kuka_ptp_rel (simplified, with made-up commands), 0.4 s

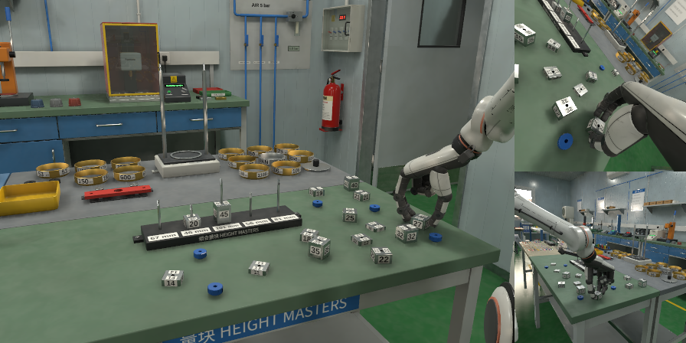R joints 39 0 116 25 58 -102, 514 -215 810, 3 -8 -100, 92 40 0, 40, tips 21 36 177, 34 97 178, 9 97 178, -14 57 94, -30 55 85. Torso joints 267. Base. Camera -243 532 1219, 89 -36 -29, -38 -93 1

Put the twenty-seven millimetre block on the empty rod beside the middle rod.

PTP_REL {A1 -0.04, A2 0.19, A3 0.04, A4 0.20, A5 -0.24, A6 -0.09}
GRIP(14.8)
SET_thumb({thumb_x 2.6, thumb_y 27.6, thumb_z -9.9})
SET_index({index_x -1.9, index_y -12.0, index_z -4.0})
SET_middle({middle_x -0.3, middle_y -10.8, middle_z -5.5})
SET_ring({ring_x 0.0, ring_y 0.0, ring_z -4.3})
SET_little({little_x 0.7, little_y 0.0, little_z -4.1})
